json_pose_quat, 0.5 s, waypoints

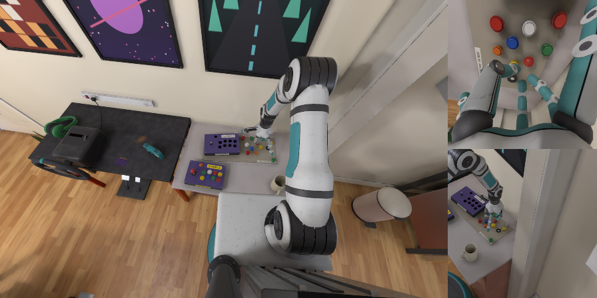R 579 6 79, 0 -1 -100, 75 -66 1, 20, tips 0 -19 147, 112 -36 130, 10 14 146, -11 14 147, -112 -36 130. Camera 9 191 971, 48 3 -87, 6 -100 0
{"arm": {"position": [0.579, 0.006, 0.079], "rotation": [0.004, 0.912, 0.409, -0.002], "gripper": 0.020, "thumb": [0.000, -0.019, 0.147], "index": [0.112, -0.036, 0.130], "middle": [0.010, 0.014, 0.146], "ring": [-0.011, 0.014, 0.147], "little": [-0.112, -0.036, 0.130]}}

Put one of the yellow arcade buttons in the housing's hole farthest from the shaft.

{"arm": {"position": [0.593, -0.059, 0.077], "rotation": [0.002, 0.954, 0.300, -0.003], "gripper": 0.032, "thumb": [0.000, -0.024, 0.147], "index": [0.113, -0.036, 0.129], "middle": [0.014, 0.020, 0.147], "ring": [-0.014, 0.019, 0.147], "little": [-0.113, -0.036, 0.129]}}
